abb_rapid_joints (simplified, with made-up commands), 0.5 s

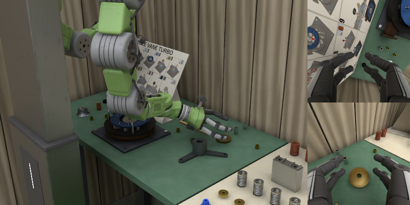R joints -29 -22 28 64 86 75 -10, 494 -214 52, 71 -58 -39, -63 -77 0, 68, tips 18 -42 147, 18 43 147, -18 43 147, -18 -42 147. L joints 14 -28 71 70 121 147 122, 427 286 186, 0 0 -100, -96 -27 0, 25, tips 19 21 147, 18 -20 147, -18 -21 147, -18 21 147. Torso joints 839. Base. Camera -580 -1170 773, 56 72 -40, 78 -62 -3
T_ROB_R: MoveAbsJ [-29.0,-22.1,28.5,64.3,85.7,74.6,-9.9], v10, fine, tool0;
T_ROB_R: g_MoveTo 68.4;
T_ROB_R: Set_thumb [18.5,-41.9,146.8];
T_ROB_R: Set_index [18.4,42.6,146.7];
T_ROB_R: Set_middle [-18.4,42.8,146.9];
T_ROB_R: Set_ring [-18.4,-42.0,146.8];
T_ROB_L: MoveAbsJ [14.4,-28.4,70.6,70.0,121.0,146.7,122.3], v10, fine, tool0;
T_ROB_L: g_MoveTo 25.0;
T_ROB_L: Set_thumb [18.8,20.8,146.6];
T_ROB_L: Set_index [18.4,-20.2,146.9];
T_ROB_L: Set_middle [-18.4,-20.7,146.8];
T_ROB_L: Set_ring [-18.4,20.5,146.8];
Set_torso [838.7];
Set_base [0.0,0.0,0.0];

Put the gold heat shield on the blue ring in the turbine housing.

T_ROB_R: MoveAbsJ [-29.0,-20.8,27.0,62.6,85.3,73.8,-7.7], v20, fine, tool0;
T_ROB_R: g_MoveTo 68.6;
T_ROB_R: Set_thumb [18.4,-41.6,146.8];
T_ROB_R: Set_index [18.4,42.5,146.7];
T_ROB_R: Set_ring [-18.4,-41.6,146.8];
T_ROB_L: MoveAbsJ [14.4,-28.3,70.6,69.8,120.9,146.7,122.3], v10, fine, tool0;
T_ROB_L: g_MoveTo 24.7;
T_ROB_L: Set_index [18.4,-20.3,146.8];
T_ROB_L: Set_middle [-18.4,-20.8,146.8];
T_ROB_L: Set_ring [-18.4,20.6,146.8];
Set_base [-0.1,0.0,0.0];
